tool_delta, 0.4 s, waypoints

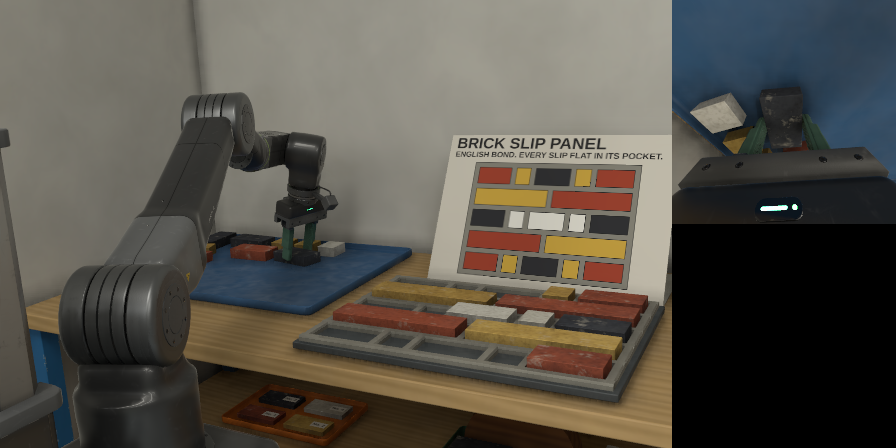R -110 412 1616, -17 97 17, -70 0 -71, 50. Base. Camera 440, -1 22 98, 100 6 0

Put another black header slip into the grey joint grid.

R499505455500500500490 B500500500
